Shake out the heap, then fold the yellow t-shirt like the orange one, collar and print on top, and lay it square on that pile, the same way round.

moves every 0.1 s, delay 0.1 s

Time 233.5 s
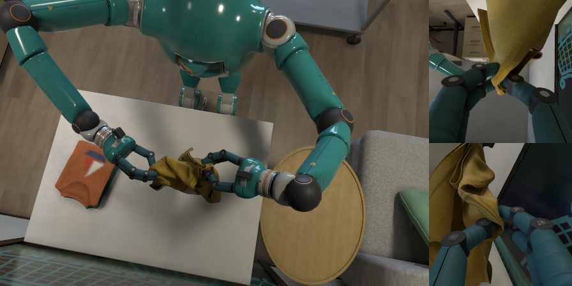C577 R454698276581500441448451429000t500492646i512503647m488501647e371668369 L492677277418550529467500406000t500506647i512492647m488492647e576693308

Lt500483488i500512493m500512493
Lt500512498i500487499m500487499
Lt500529499i500475500m500475500
Lt500532500i500470501m500470501
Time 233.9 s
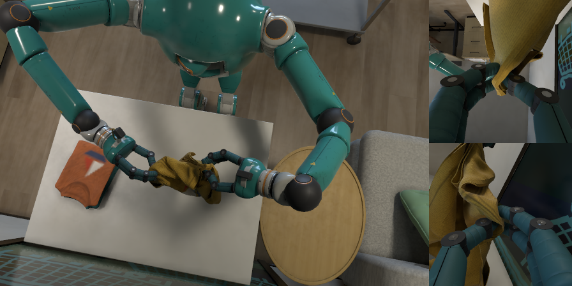C577 R454698276581500441448451429000t500492646i512503647m488501647e371668369 L492677277418550529467500406000t500508645i512491646m488491646e576693308

Lt500525500i500477500m500478500
Lt500510499i500489499m500490499
hold
hold
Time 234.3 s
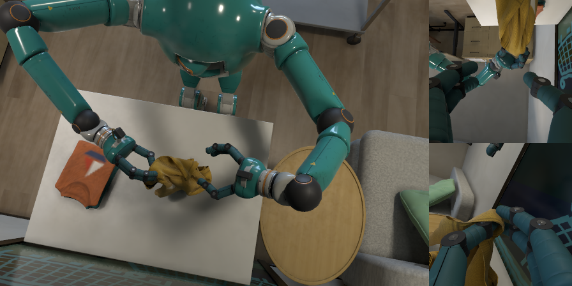C577 R454698276581501441448451429000t500492646i512503647m488501647e371668369 L492677277418550529467500406060t500540645i512462646m488462647e576693308

L501501500
L502501500
L503501499
L504502499
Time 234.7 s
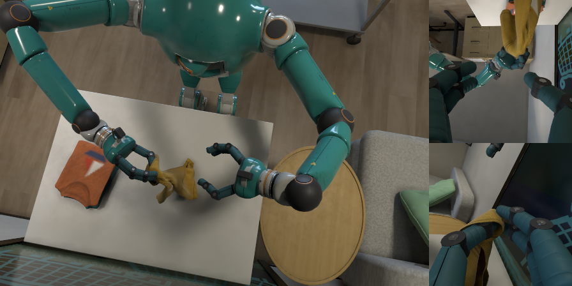C577 R454698276581500441448451429000t500492646i512503647m488501647e371668369 L492677277418550529467500406061t500539645i512462646m488462646e576694308

L506503499
L507504499
L508504499
L509505499
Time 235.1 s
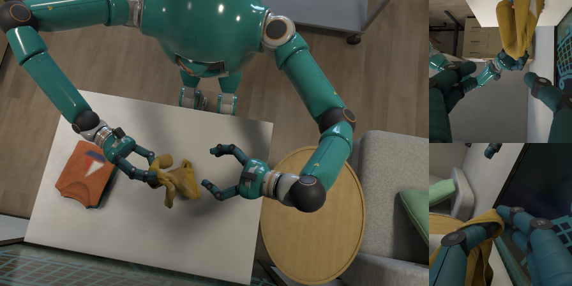C577 R454698276581500441448451429000t500492646i512503647m488501647e371668369 L495678277418550529467500406061t500539645i512462646m488462646e578694308

L512506498
L515508497
L519511497
L524515496
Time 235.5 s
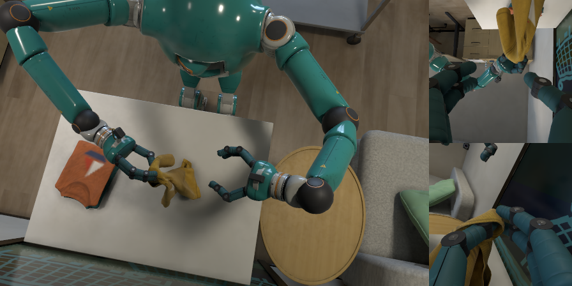C577 R454698276581500441448451429000t500492646i512503647m488501647e371668369 L500681276418550529467500406061t500539645i512462646m488462646e581696310

L529518495
L533521495
L535522495
L536523494
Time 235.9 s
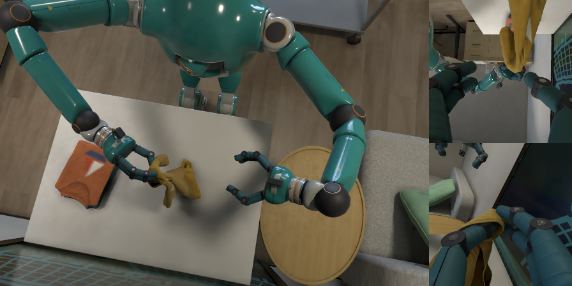C577 R454698276581500441448451429000t500492646i512503647m488501647e371668369 L511688274418550528467500406061t500539645i512462646m488462646e588700313

L533521494
L528518496
L521512497
L513508498
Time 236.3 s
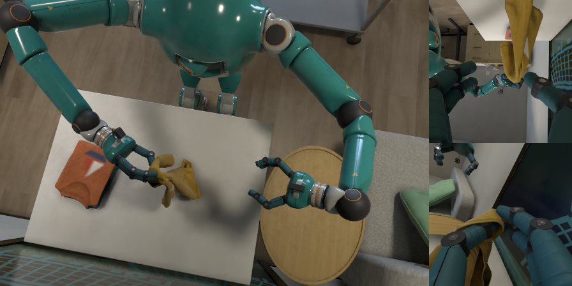C577 R454698276581500441448451429000t500492646i512503647m488501647e371668369 L525697272418550528467499406061t500539645i512462646m488462646e594703318

L506504499
hold
hold
hold
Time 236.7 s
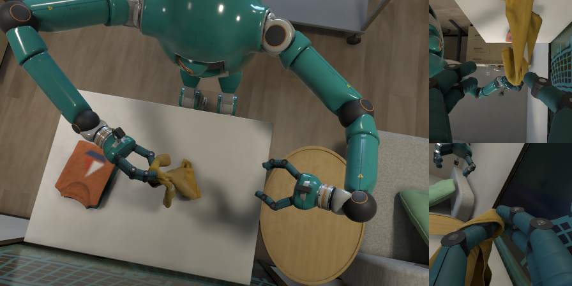C577 R454698276581500441448451429000t500492646i512503647m488501647e371668369 L529699271418550528467500406061t500539645i512462646m488462646e596704319

hold
hold
hold
hold
hold
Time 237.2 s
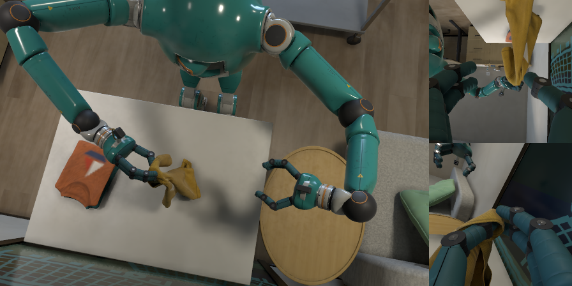C577 R454698276581500441448451429000t500492646i512503647m488501647e371668369 L529699271418550528467500406061t500539645i512462646m488462646e595704318

hold
R495489503494499502500
R491479507488498505500
R488474509486498506500
R489473510485498506500
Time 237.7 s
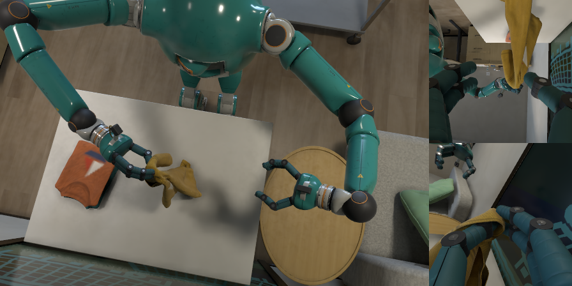C577 R452694277581498442451444433000t500492646i512503647m488501647e369668371 L529699271418550528467500406061t500539645i512462646m488462646e595704318

R488473511484498506500
R488474512484498507500
R488474513484498507500
R488475515484497507500
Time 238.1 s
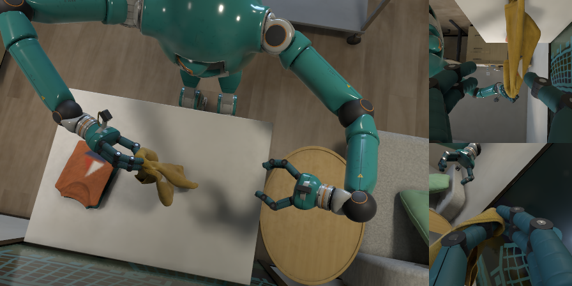C577 R447683282584493445459426447000t500492646i512503647m488501647e366667378 L529699271418550528467500406061t500539645i512462646m488462646e595704318

R488476516484497507500
R488477517483497508500
R488479518483498508500
R488481519483498508500
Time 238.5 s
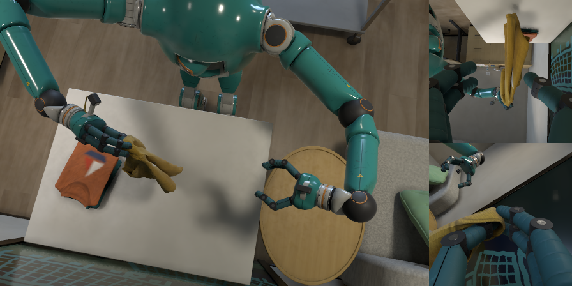C577 R442672289587490451470411465000t500493646i512502647m488501647e362668385 L529699271418550528467500406061t500539645i512462646m488462646e595704318

R488482519484497508500
R487484519484497508500
R488486520483497508500
R488488520483497509500
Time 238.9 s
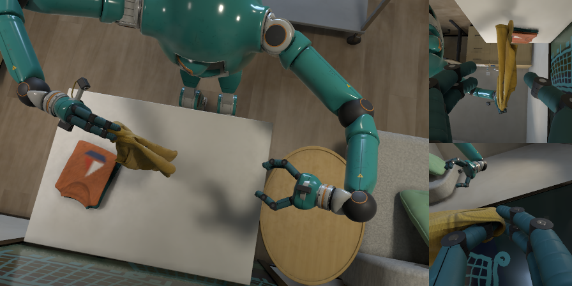C577 R437665297590489457482402487000t500493646i512502647m488501647e358671392 L529699271418550528467500406061t500539645i512462646m488462646e595704318

R489490520484497509500
R489493519484497509500
R489496518484497509500
R490498517485497509500
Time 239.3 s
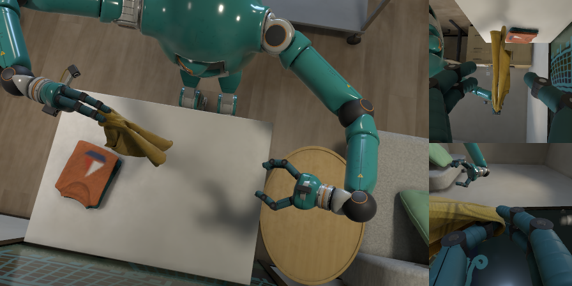C577 R432660306593491463495401512000t500493646i512502647m488501647e355676397 L529699271418550528467500406061t500539645i512462646m488462646e595704318

R491499517485497510500
R491501515485497510500
R492503514485496510500t500531479
R493506512486496510500
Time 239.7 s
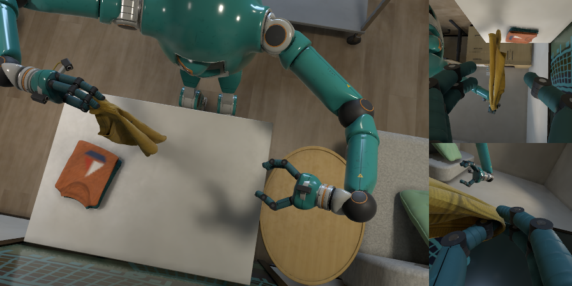C577 R428660313595497469508406534000t500493645i512502647m488501647e352680400 L529699271418550528467500406061t500539645i512462646m488462646e595704318

R494507510486496510500
R495508509487496510500
R496509507487496511500
R497510505487496511500
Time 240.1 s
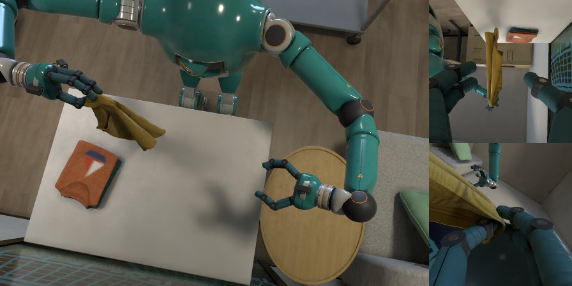C577 R425664317597505474518417553000t500493645i512502647m488501647e351683402 L529699271418550528467500406061t500539645i512462646m488462646e595704318

R498511503487496511500
R499512501487496512500
R500512499488496512500
R501512498488496512500
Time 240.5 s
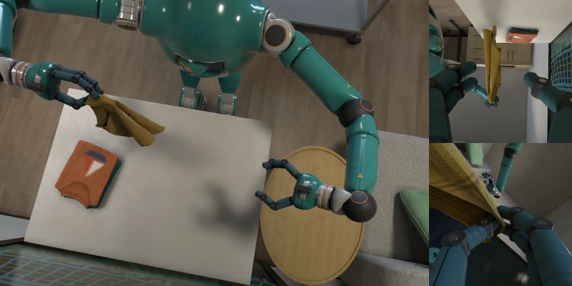C577 R424669319596517478527433569000t500493645i512502647m488501647e352681401 L529699271418550528467500406061t500539645i512462646m488462646e595704318

R502512496488496512500
R502511495489496512500
R503511493489497513500
R504510492489497513500
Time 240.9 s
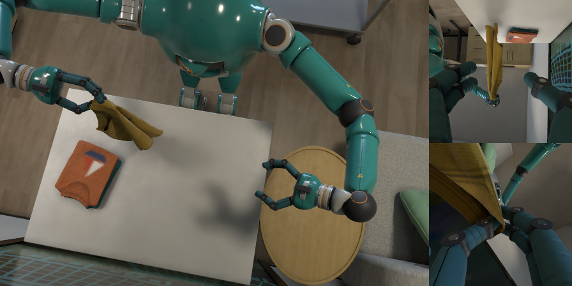C577 R424674318593530480533451581000t500493645i512502647m488501647e354677399 L529699271418550528467500406061t500539645i512462646m488462646e595704318

R506509491489496513500
R506508490489496513500e508489491
R507507489489497513500e508489491 Le501497501
R506506488489498513500
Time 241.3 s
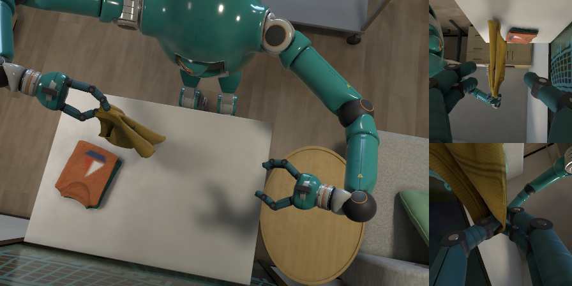C577 R426678314588544479535472589000t500493645i512502647m488501647e357672396 L529699271418550528467500406061t500539645i512462646m488462646e595704318

R507503488489497514500
R508503488489497514500
R508501487489498514500
R508499487490498513500
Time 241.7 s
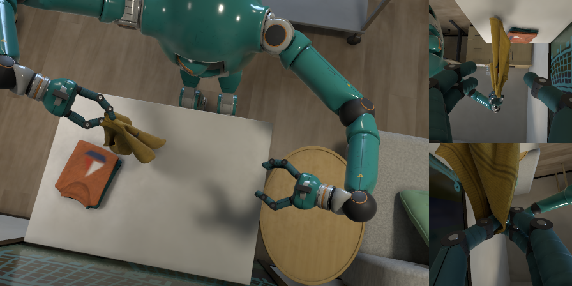C577 R429681309578557475534494594000t500493645i512502647m488501647e362665393 L529699271418550528467500406061t500539645i512462646m488462646e596703319

R508498488490498513500
R508497488490499514500
R508495488489499514500
R508493488489499513500
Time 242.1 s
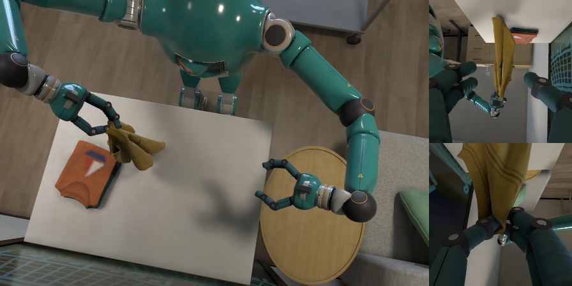C577 R432681303567567468530514594000t500494645i512503647m488501647e368659390 L529699271418550528467500406061t500539645i512462646m488462646e596703319

R507492489490500513500
R507491490490500513500
R507490491490500512500
R507489491491500512500e512491497
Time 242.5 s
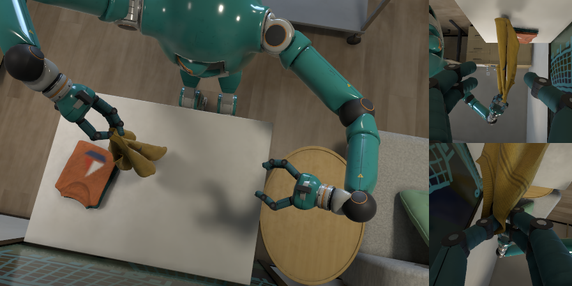C577 R434678298554573458525534591000t500494645i512503647m488501647e374653389 L529699271418550528467500406061t500539645i512462646m488462646e596703319

R507487491491501512500e511493496
R507487492491501511500e509494496
R506486494491501510500e508495497
R506487495492501510500e507495497
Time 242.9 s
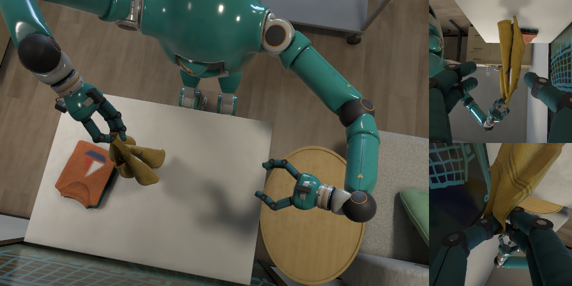C577 R437673294540575448518549585000t500494645i512503647m488501647e379649387 L529699271418550528467500406061t500539645i512462646m488462646e596703319

R503493497495501506500e505497498
R501497499
hold
hold
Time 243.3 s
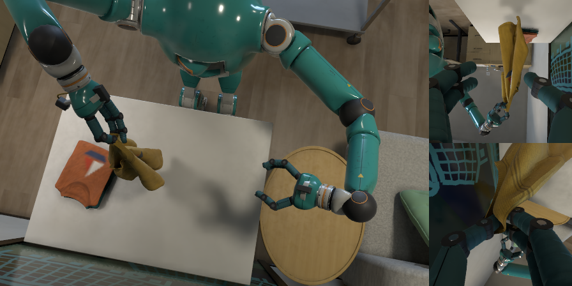C577 R438669292533574442514557581000t500494645i512503647m488501647e381648387 L529699271418550528467500406061t500539645i512462646m488462646e596704319

hold
hold
hold
hold
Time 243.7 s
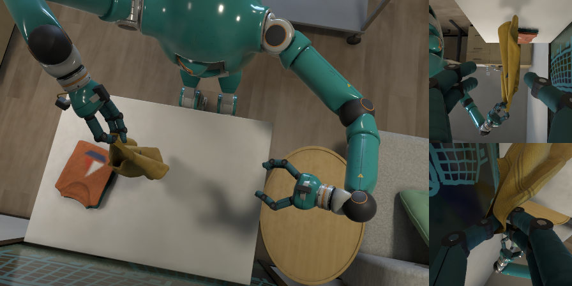C577 R438669292533574442514557581000t500494645i512503647m488501647e381648387 L529699271418550528467500406061t500539645i512462646m488462646e596703319

hold
hold
hold
hold
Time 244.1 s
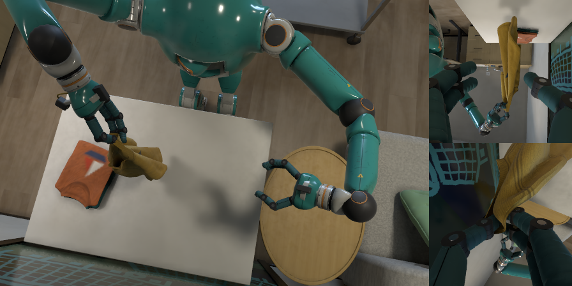C577 R438669292533574442514557581000t500494645i512503647m488501647e381648387 L529699271418550528467500406061t500539645i512462646m488462646e596703319

hold
hold
hold
hold
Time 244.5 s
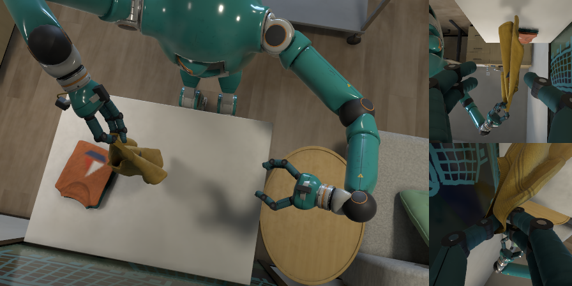C577 R438669292533574442514557581000t500494645i512503647m488501647e381648387 L529699271418550528467500406061t500539645i512462646m488462646e596703319

hold
hold
hold
hold
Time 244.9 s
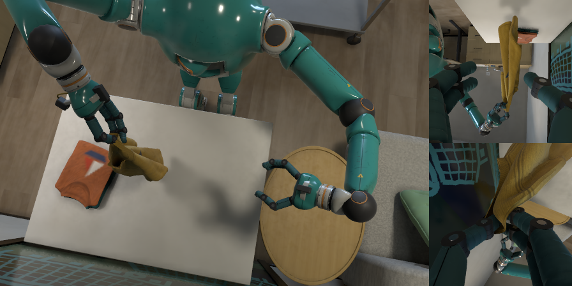C577 R438669292533574442514557581000t500494645i512503647m488501647e381648387 L529699271418550528467500406061t500539645i512462646m488462646e596703319

hold
hold
hold
hold
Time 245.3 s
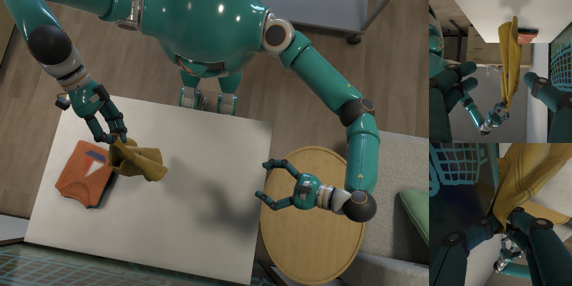C577 R438669292533574442514557581000t500494645i512503647m488501647e381648387 L529699271418550528467500406061t500539645i512462646m488462646e596703319

hold
hold
hold
hold
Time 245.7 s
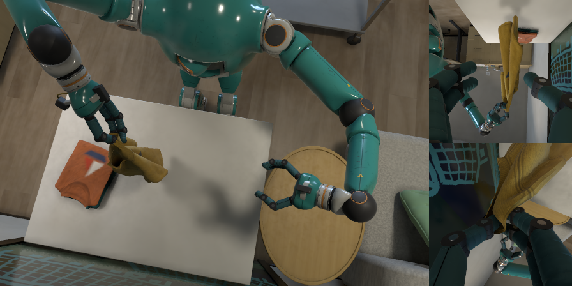C577 R438669292533574442514557581000t500494645i512503647m488501647e381648387 L529699271418550528467500406061t500539645i512462646m488462646e596703319

hold
hold
hold
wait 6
R500500501499498502500
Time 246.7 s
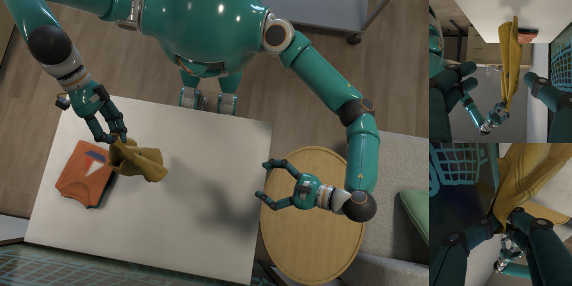C577 R438669292533574442514557581000t500494645i512503647m488501647e381648387 L529699271418550528467500406061t500539645i512462646m488462646e596703319

R499500502497497503500
R499501504495495504500
R498501506494493505500
R497501507492490507500
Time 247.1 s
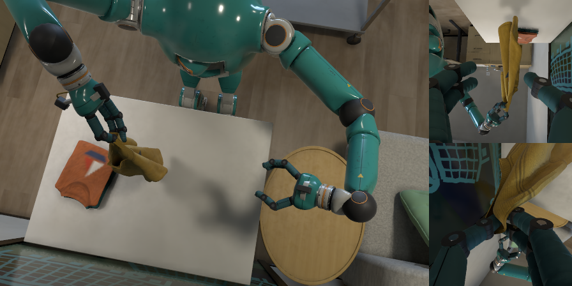C577 R438669293533573440508561579000t500494645i512503647m488501647e380648388 L529699271418550528467500406061t500539645i512462646m488462646e596703319

R496501508490489509500
R496501510489488510500
R497501510489487510500
R496502510490487510500
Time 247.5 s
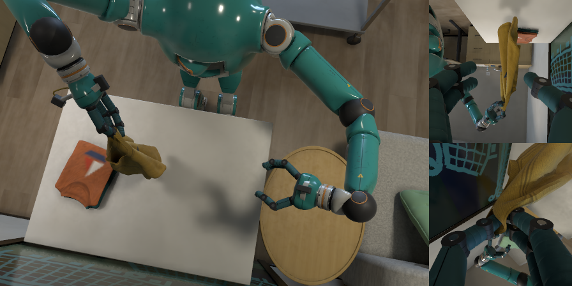C577 R436670296534569436488571570000t500494645i512503648m488501647e374652391 L529699271418550528467500406061t500539645i512462646m488462646e596703319

R496502509490487510500
R496501509489487510500
R496501509489488510500
R496502510489488509500
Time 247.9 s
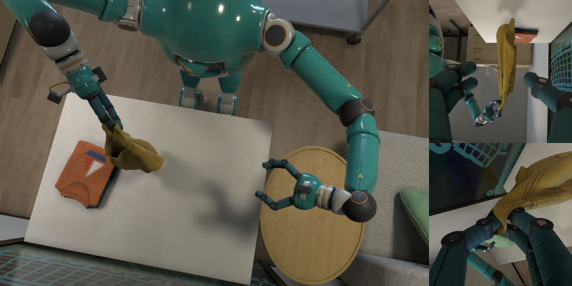C577 R435670300538564433465577554000t500494645i512503648m488501647e368657394 L529699271418550528467500406061t500539645i512462646m488462646e596703319

R496502509489487509500
R496502509490487510500
R496502509490488510500
R496501509489488510500
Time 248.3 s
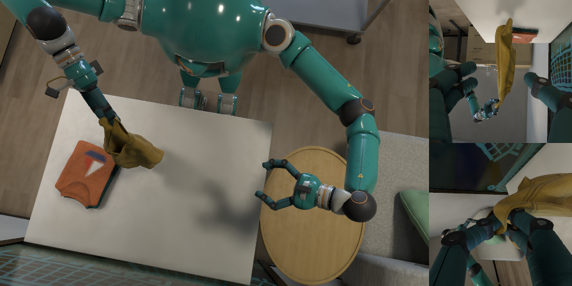C577 R433671304542559431446578533000t500494645i512503648m488501647e363663397 L529699271418550528467500406061t500539645i512462646m488462646e596703319

R496501509489487510500
R496502509489487510500i500472483
R496502509490488509500
R496502509490488510500
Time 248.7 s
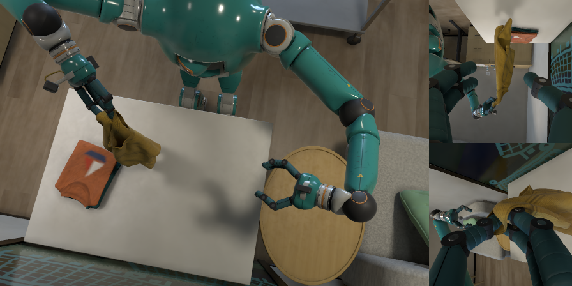C577 R432672308547554430431572509000t500494645i512504648m488501647e358669399 L529699271418550528467500406061t500539645i512462646m488462646e596703319

R496501509489487510500
R496501509489487510500
R496502509490488510500
R496502509490488510500
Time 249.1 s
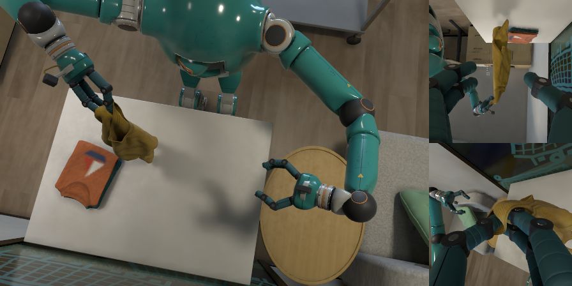C577 R431672312553550432422561484000t500494645i512504648m488501647e354675401 L529699271418550528467500406061t500539645i512462646m488462646e596703319

R496501509489487510500
R496501509489487509500
R496502509489487509500
R496502508489487510500
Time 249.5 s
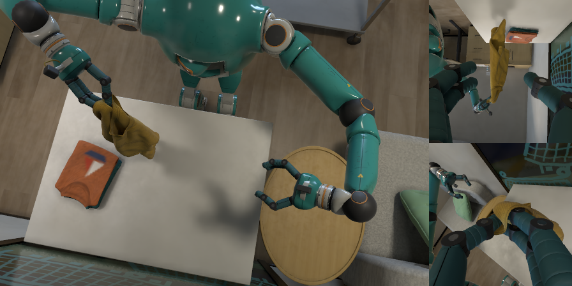C577 R429673316559547435420546461000t500494645i512504648m488501647e352681403 L529699271418550528467500406061t500539645i512462646m488462646e596703319

R496502508490488510500
R496501509490488510500
R496501509489487510500
R496502508489487510500
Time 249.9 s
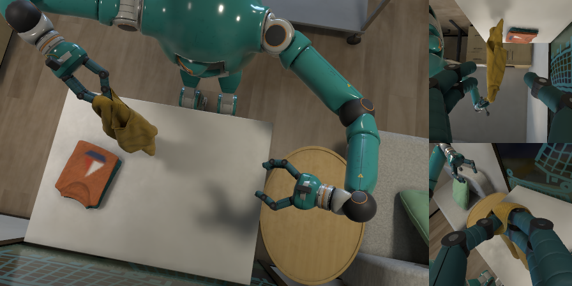C577 R428674319564546439424527440000t500494644i512504648m488501647e350685405 L529699271418550528467500406061t500539645i512462646m488462646e596703319

R496502508490488509500
R497501507491490508500
R497500506493492507500
R498500504495494505500
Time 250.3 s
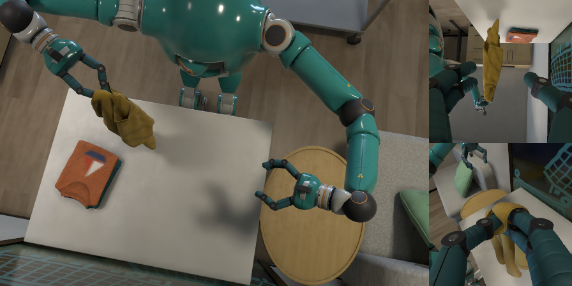C577 R426674323569546444434508425000t500494644i512504648m488501647e349689405 L529699271418550528467500406061t500539645i512462646m488462646e596703319

R499500502497496503500
R499500501
R500500500499499501500
R500500500
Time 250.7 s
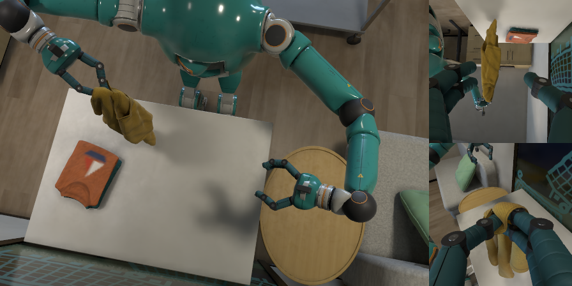C577 R425674324570547446439501421000t500494644i512504648m488501647e349689405 L529699271418550528467500406061t500539645i512462646m488462646e596703319

R500500500500500500500
hold
hold
hold
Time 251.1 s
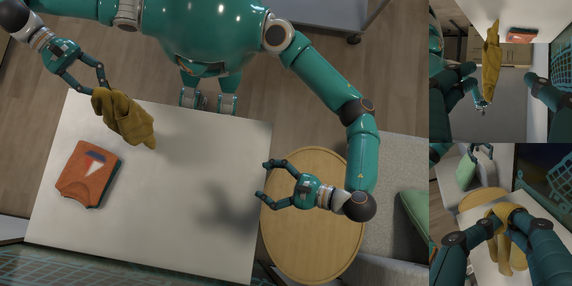C577 R425674324570547447439500420000t500494644i512504648m488501647e349689405 L529699271418550528467500406061t500539645i512462646m488462646e596703319

hold
hold
hold
hold
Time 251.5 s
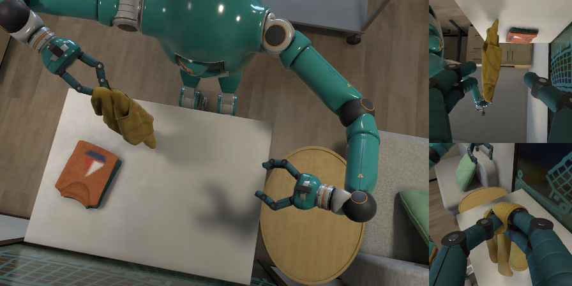C577 R425674324570547447439500421000t500494644i512504648m488501647e349689405 L529699271418550528467500406061t500539645i512462646m488462646e596703319

hold
hold
hold
hold
